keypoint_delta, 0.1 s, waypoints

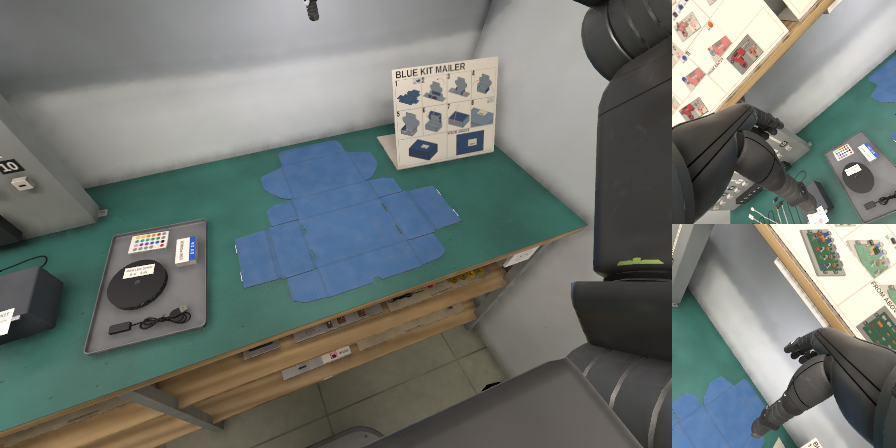R -60 114 490, -7 98 17, -63 -18 76, 81, tips 13 -10 103, 18 89 104, 3 90 105, -11 90 102, -24 88 86. L -408 54 270, 0 100 0, 34 0 -94, 81, tips 13 10 103, 18 -89 104, 3 -90 105, -11 -90 102, -24 -88 86. Base. Head -20 50. Camera 1398, 0 77 64, 100 0 0

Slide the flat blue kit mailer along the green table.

R506542534447506524455468517t500500500i500500500m500500500r500500500l500500500 L500500500 B500500499 E504496
